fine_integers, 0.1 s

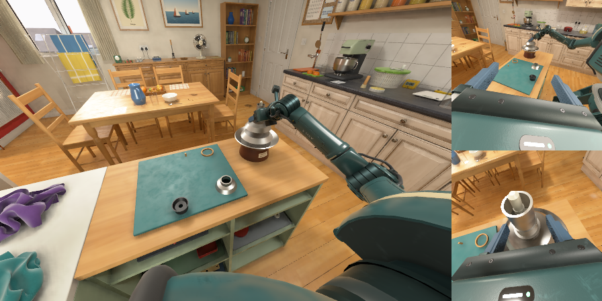R 641 -407 203, 81 -9 -58, -10 -99 2, 76. L 362 362 357, 39 -90 -17, -91 -37 -17, 110. Base. Head -22 38. Camera 110 -32 513, 73 -29 -62, -37 -93 0
64081,-40735,20325,27403,-1299,14013,7622,36160,36174,35734,15914,-12508,15043,11000,0,0,0,-3771,6642

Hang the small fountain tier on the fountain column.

63517,-40673,20434,27397,-1295,14006,7622,36139,36163,35718,15914,-12508,15043,11000,-6,-2,0,-3756,6639
